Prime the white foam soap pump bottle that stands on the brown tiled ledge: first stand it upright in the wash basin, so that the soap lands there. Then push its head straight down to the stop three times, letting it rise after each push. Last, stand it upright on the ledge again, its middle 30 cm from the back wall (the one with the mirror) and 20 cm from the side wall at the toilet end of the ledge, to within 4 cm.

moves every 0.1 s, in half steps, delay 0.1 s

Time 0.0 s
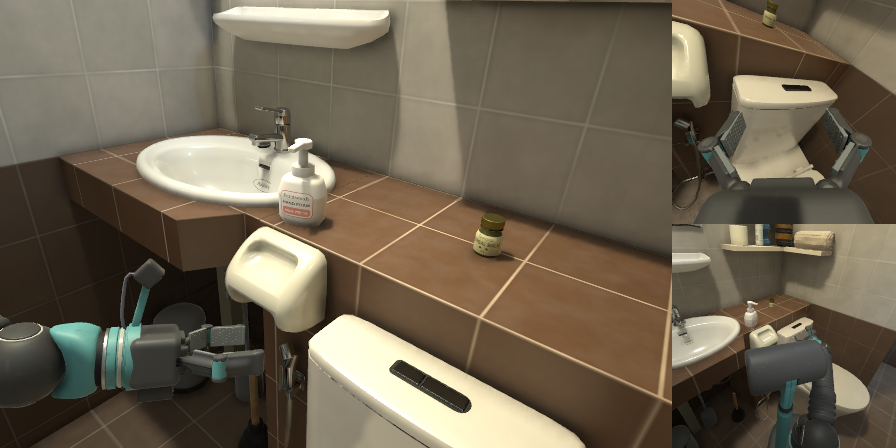C526 R481591350593517533537461416096e332585351

hold
R500496500
R500484500e500482500
R500466500e500464500
R500454500e500456500
R500446500e500458500
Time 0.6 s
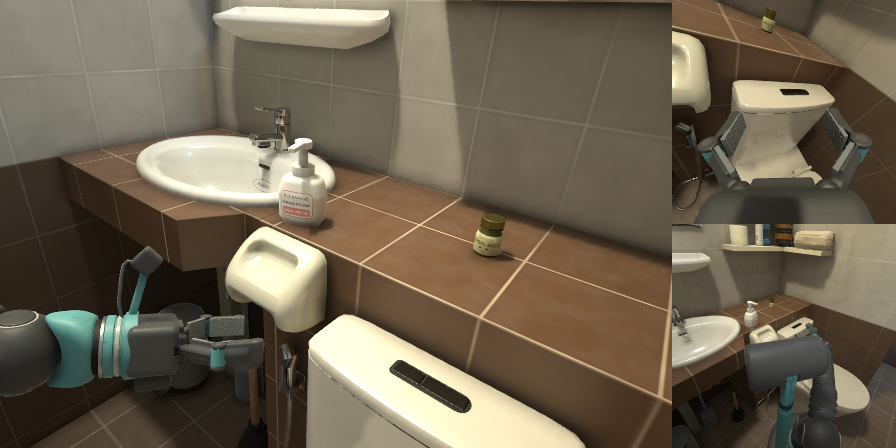C526 R480585350593517533537461416096e332582351

R500452500e500458500
R500458500e500458500
R500460500e500458500
R500458500e500458500
R500460500e500458500
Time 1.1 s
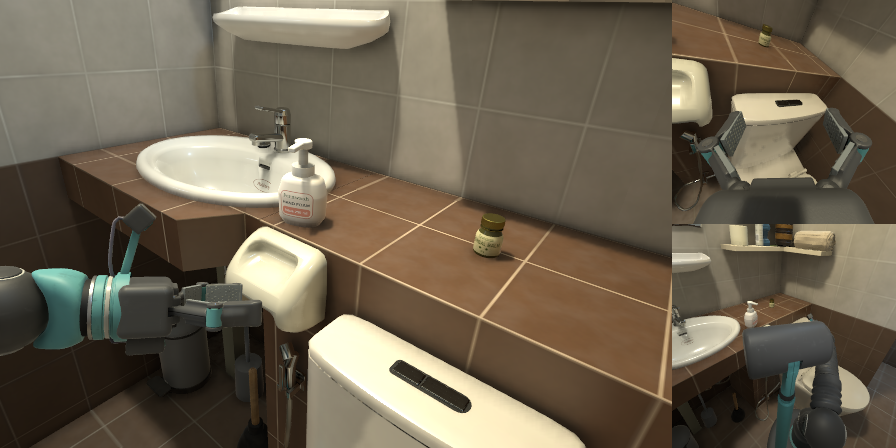C526 R480573350593517533537461416096e332570351

R500468500e500458500
R500484500e500472500
hold
hold
hold
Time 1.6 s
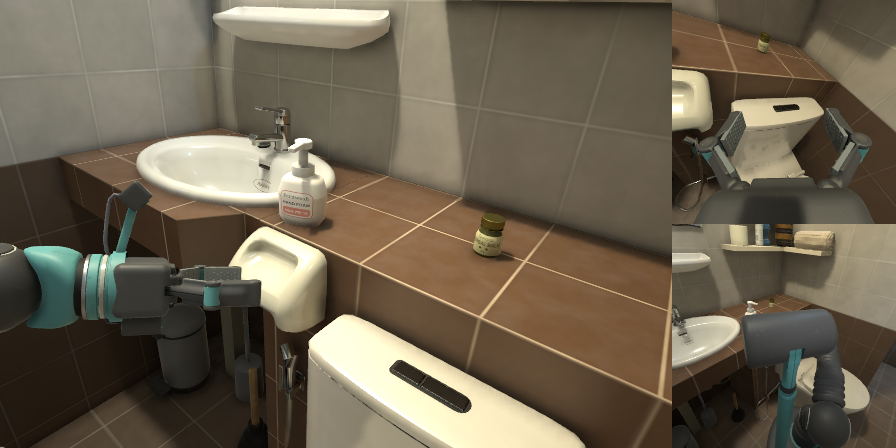C526 R480568350593517533537461416096e332562351

hold
R501494510498496504500
R502490526497492510500
R503484544493488519500
R504478558492484523500
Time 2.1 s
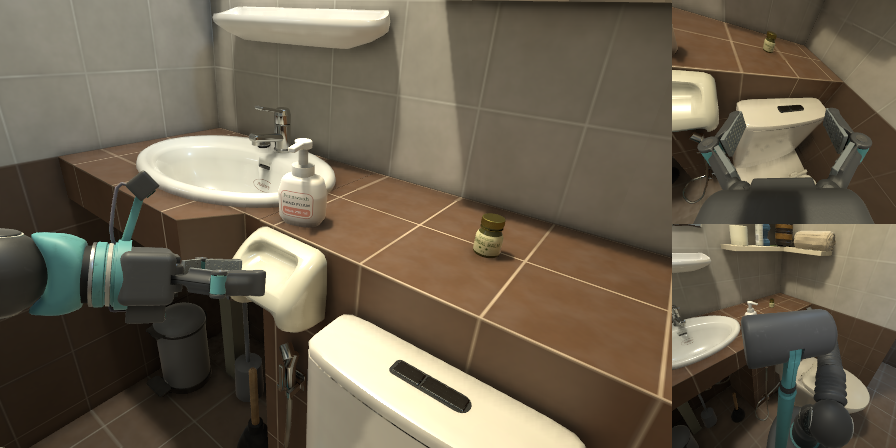C526 R481566354590522536542462418096e333562349

R503472568492480527500
R504468574492480529500
R502464578490480529500
R502462580490478529500
R505462584490478529500
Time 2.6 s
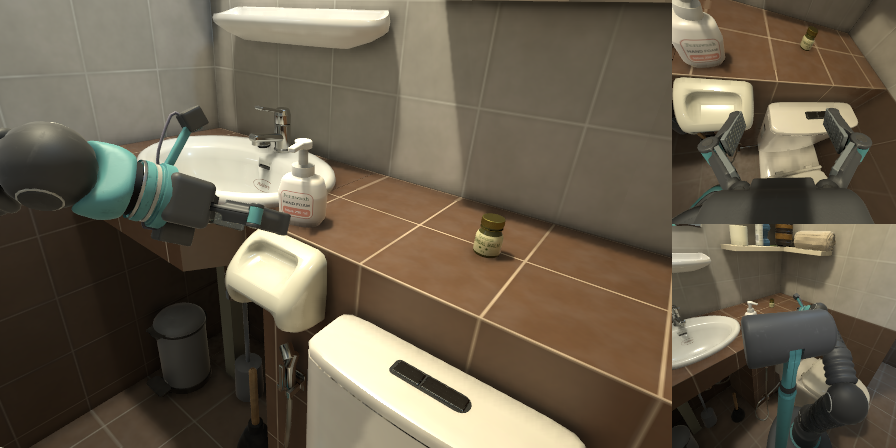C526 R482558373574547548565469431096e344556337

R505462588492478529500
R503460590492476529500
R503460592492476529500
R505464596492476529500
R508468598494478527500
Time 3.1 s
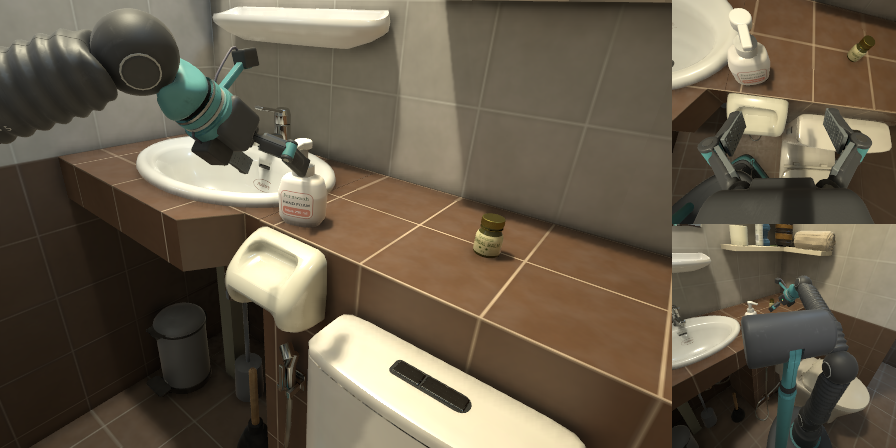C526 R483547397548568555584483448096e369549336

R507474592496480524500
R507482584496482520500
R507490568497486516500
R506496554499490512500
R505498534500494506500
